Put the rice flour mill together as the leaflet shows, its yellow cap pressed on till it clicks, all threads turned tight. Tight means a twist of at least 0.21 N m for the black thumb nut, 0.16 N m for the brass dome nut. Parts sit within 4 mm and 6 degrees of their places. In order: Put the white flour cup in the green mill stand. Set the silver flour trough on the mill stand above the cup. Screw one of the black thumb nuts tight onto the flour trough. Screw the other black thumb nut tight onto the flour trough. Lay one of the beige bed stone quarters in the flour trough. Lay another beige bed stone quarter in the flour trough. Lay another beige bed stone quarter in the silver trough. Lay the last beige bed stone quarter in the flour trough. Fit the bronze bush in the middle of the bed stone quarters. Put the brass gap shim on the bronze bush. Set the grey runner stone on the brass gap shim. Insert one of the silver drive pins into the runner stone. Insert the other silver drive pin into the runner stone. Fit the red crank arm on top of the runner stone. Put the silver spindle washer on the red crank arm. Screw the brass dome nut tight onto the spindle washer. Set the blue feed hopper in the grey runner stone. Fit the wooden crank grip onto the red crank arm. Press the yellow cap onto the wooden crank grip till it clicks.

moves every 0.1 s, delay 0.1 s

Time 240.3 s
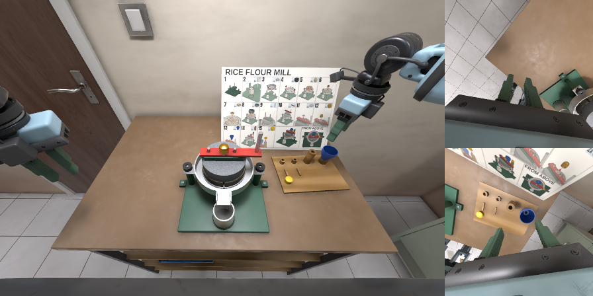C547 R587584342502600500579499561066e623525274 L415573298500600499585501552024e359528247 E500547

R511521503
R504516501
R501510500
R500504500
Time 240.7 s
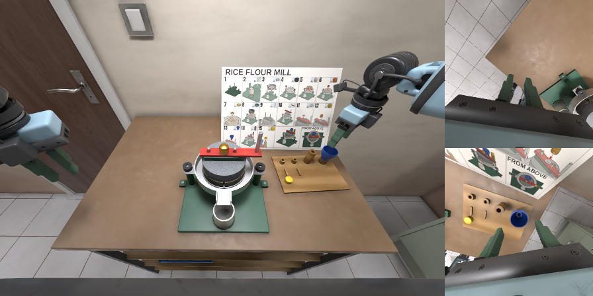C547 R591592343502600500582499558066e624529273 L415573298500600499585501552024e359528247 E500547

hold
hold
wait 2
R500507500
R500515501
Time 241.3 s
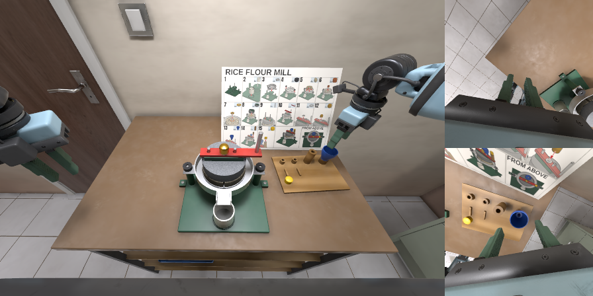C547 R591593343502600500581498558066e625530273 L415573298500600499585501552024e359528247 E500547

R501522501
R501523501
R501521500e499504502
R500516500
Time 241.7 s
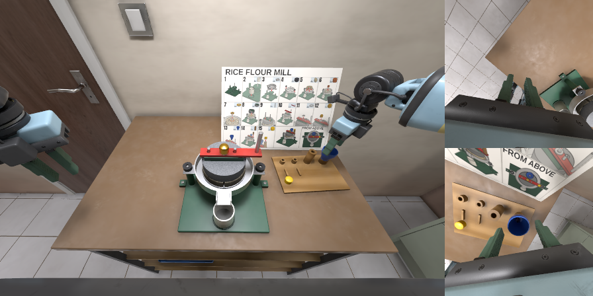C547 R592602343502600500581499558066e624533274 L415573298500600499585501552024e359528247 E500547

R500510500500501500500
R500507500
hold
hold
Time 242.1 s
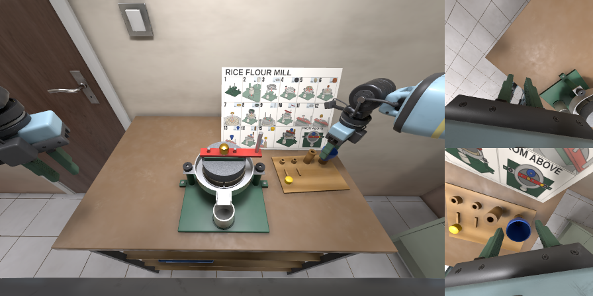C547 R592606343502600500582499557066e624534275 L415573298500600499585501552024e359528247 E500547

hold
R500500500500500500478
hold
hold
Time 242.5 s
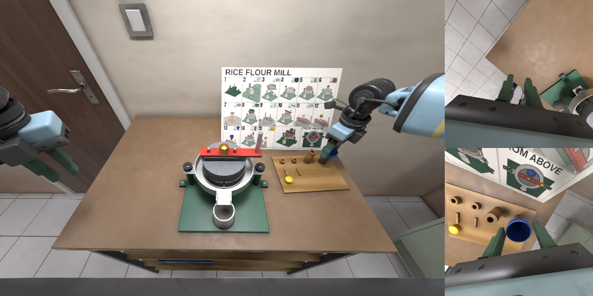C547 R592606343502600500582499557051e624534275 L415573298500600499585501552024e359528247 E500547

hold
hold
R500500500500500500496
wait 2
R500489499
R499477499
R495467499
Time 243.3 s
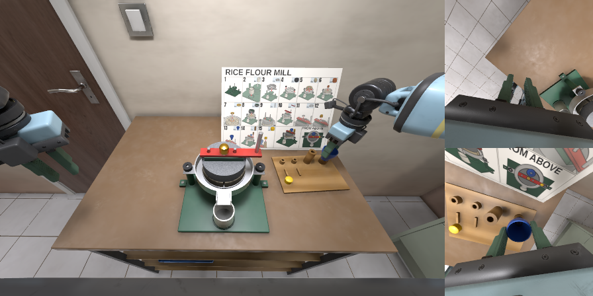C547 R592605343502600500582499557047e624534274 L415573298500600499585501552024e359528247 E500547

R490463498499499500500
R477464497500498500500
R464470495500498500500
R452475494500497500500e483482512
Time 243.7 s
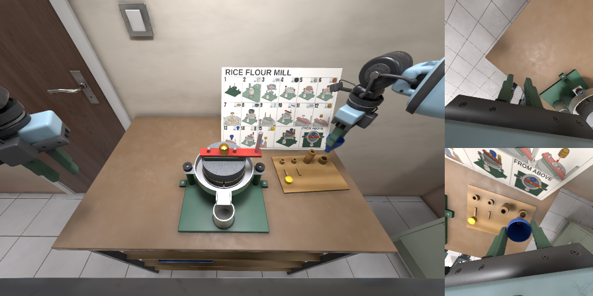C547 R586590343501600500581499558047e623529274 L415573298500600499585501552024e359528247 E500547

R445479493499497500500
R441480492499497500500
R442481492500497500500
R442479492500497501500
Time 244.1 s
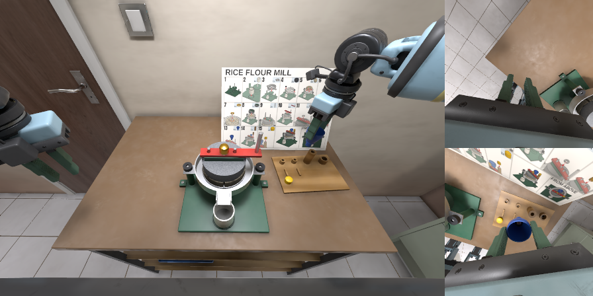C547 R564580339502600500579499562047e614522281 L415573298500600499585501552024e359528247 E500547

R443480492500497501500e468485516
R442480492500496500500e463484516
R442480492500496500500e459483515
R443479493500497500500
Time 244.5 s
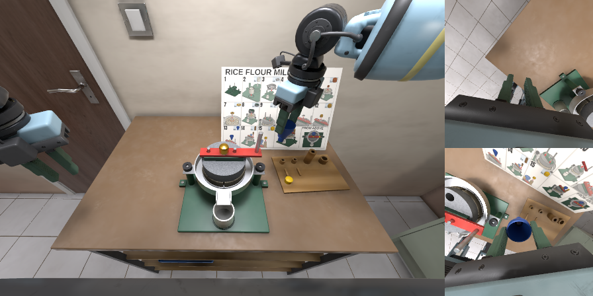C547 R538571336501600500575499566047e599515288 L415573298500600499585501552024e359528247 E500547

R442480493500497500500
R442480492500497500500
R445482492500497501500
R457488494501497501500
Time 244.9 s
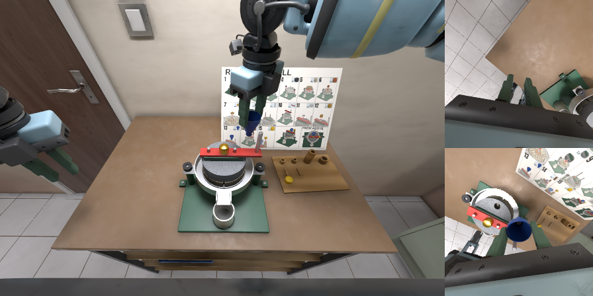C547 R513562332502600500572498569047e580509293 L415573298500600499585501552024e359528247 E500547

R472495496
R486501498
R495505500
hold
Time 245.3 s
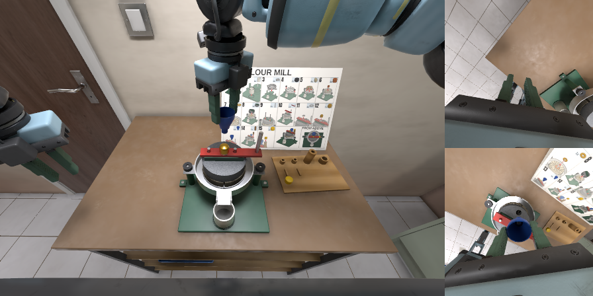C547 R499559330501600501571498571047e568508295 L415573298500600499585501552024e359528247 E500547

R500502500
hold
hold
hold
R501508501
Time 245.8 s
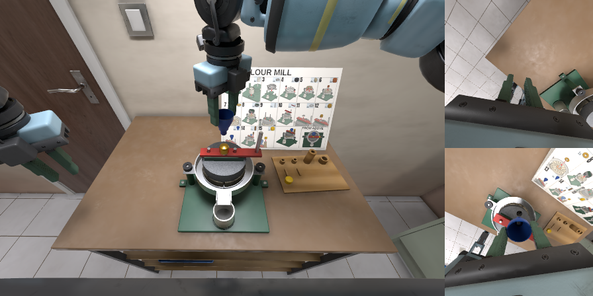C547 R499560330501600501571498571047e568508295 L415573298500600499585501552024e359528247 E500547

R501516501
R501521501499500500500
R501521502e501507503
R500519501
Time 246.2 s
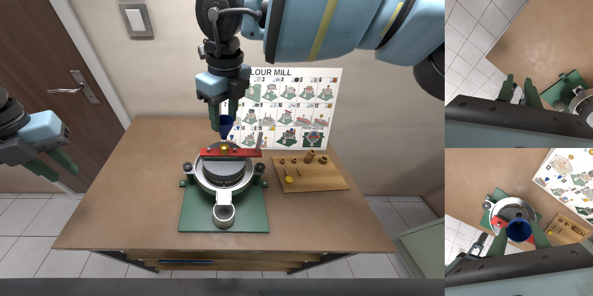C547 R499566330501600501570499571047e569511296 L415573298500600499585501552024e359528247 E500547

R500513500
R500507500
hold
hold
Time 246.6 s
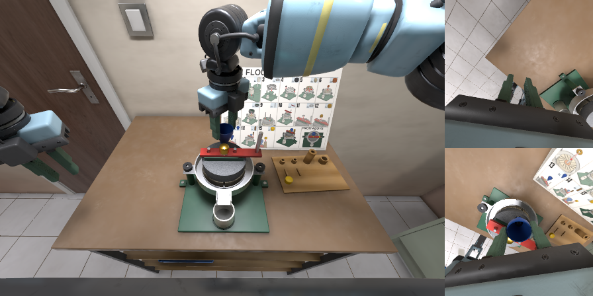C547 R499572331501600500570499571047e569513297 L415573298500600499585501552024e359528247 E500547

hold
R500501500
R500503500
R500504500
R500504500
R500504500
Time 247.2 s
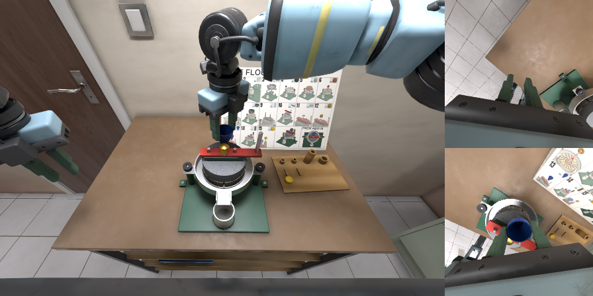C547 R499573331501600500570499571047e569514297 L415573298500600499585501552024e359528247 E500547

hold
hold
hold
R500504500
R500507500
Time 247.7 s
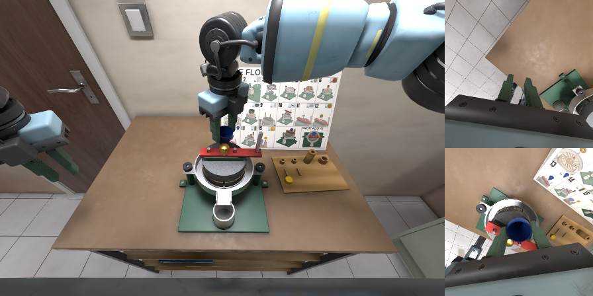C547 R499574331501600500570499571047e569514297 L415573298500600499585501552024e359528247 E500547

R501508500
R501505500
R500503500
hold
